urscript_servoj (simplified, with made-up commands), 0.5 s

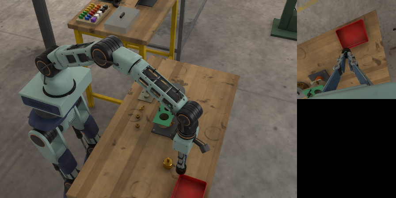R joints 10 55 -5 57 5 69 -9, 663 -145 153, -1 1 -100, -11 -99 -1, 11. Torso joints 437. Base. Camera 788 -823 1185, -26 65 -71, 93 37 0
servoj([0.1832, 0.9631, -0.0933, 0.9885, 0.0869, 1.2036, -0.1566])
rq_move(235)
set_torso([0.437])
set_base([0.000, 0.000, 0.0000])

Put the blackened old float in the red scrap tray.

servoj([0.2563, 1.2091, -0.0960, 0.5976, 0.0909, 1.3417, -0.1784])
rq_move(241)
set_base([0.000, 0.000, 0.0005])
